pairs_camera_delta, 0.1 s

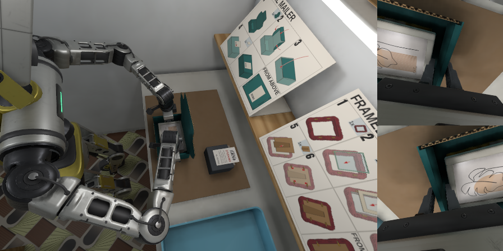R -64 150 837, 2 48 88, -18 -86 48, 25. L -108 -39 934, -3 43 90, -20 -89 41, 24. Base. Camera 865, 10 -47 -88

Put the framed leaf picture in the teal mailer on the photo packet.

R: position x=-5 y=-2 z=+14 rotation rx=+1.8 ry=-0.3 rz=-0.4 grip=+2 | L: position x=+0 y=+14 z=+7 rotation rx=-1.6 ry=+0.7 rz=+0.2 grip=+2 | base forward=+0 left=+0 turn_left=+0.0
